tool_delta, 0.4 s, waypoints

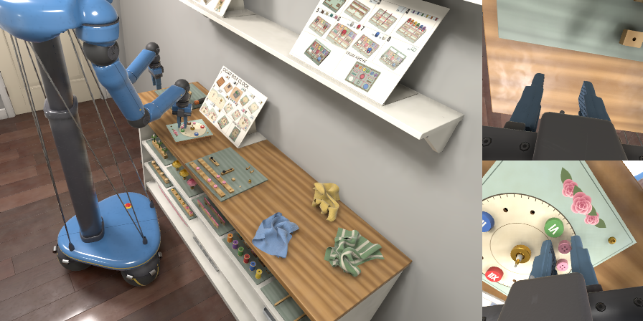R -215 1010 1560, 0 100 0, -100 0 4, 22. L -409 958 1890, 4 100 6, 55 3 -83, 44. Base. Camera 1862, 6 61 79, 100 -10 0

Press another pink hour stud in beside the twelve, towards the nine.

R610456488500499449505 L500500500 B500500500
